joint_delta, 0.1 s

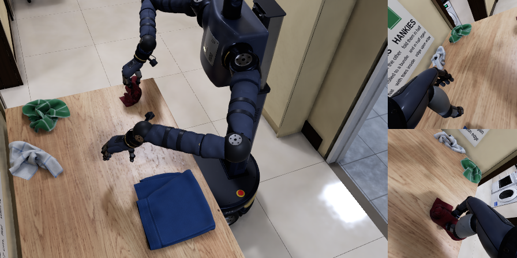R joints 60 55 -85 132 36 -77 73, 412 -159 863, -12 -2 -99, 98 15 -12, 8, tips 16 34 124, 17 58 125, 5 56 125, -13 52 123, -28 52 110. L joints 71 65 -82 103 78 -46 4, 551 269 908, 0 0 -100, -82 58 0, 70, tips 15 -4 124, 21 -89 125, 4 -89 125, -12 -89 122, -27 -92 108. Torso joints 696. Base. Camera 628 1166 2046, -25 -62 -74, -95 31 6

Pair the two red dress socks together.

R534477517453611487443492t504533485i502481492m500490495r501498499 L500500500499501500499501t500500500i500500500m500500500r500500500l500500500
